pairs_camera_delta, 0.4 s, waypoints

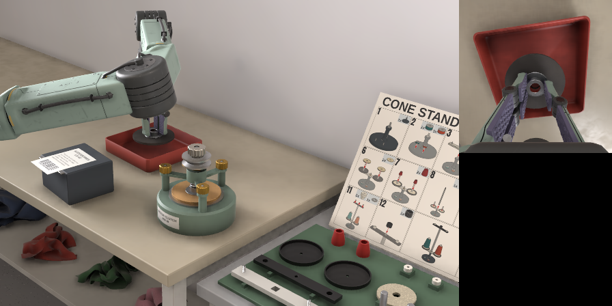R -182 -63 1823, -2 91 42, -81 23 -54, 26. Base. Camera 1571, 2 -91 -42

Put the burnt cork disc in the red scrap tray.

position x=-1 y=+26 z=+12 rotation rx=-0.1 ry=+0.0 rz=+0.0 grip=-8 | base forward=+0 left=+0 turn_left=+0.0
